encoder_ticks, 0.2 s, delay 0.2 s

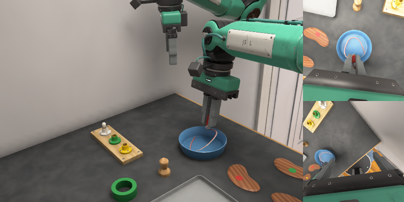R joints 35 5 -37 91 26 -115 42, 575 -48 1039, 0 0 -100, 0 -100 0, 110. L joints 44 31 -79 101 39 -86 105, 498 125 915, 14 10 -98, 58 -82 0, 11. Torso joints 871. Camera 633 797 1307, 1 -90 -44, -100 2 -6
2441,2103,1622,3080,2344,743,2524,110,2545,2400,1146,3194,2492,1071,3239,11,871

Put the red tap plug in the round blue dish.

2442,2103,1622,3080,2344,743,2524,110,2534,2372,1073,3175,2320,1059,3316,8,871
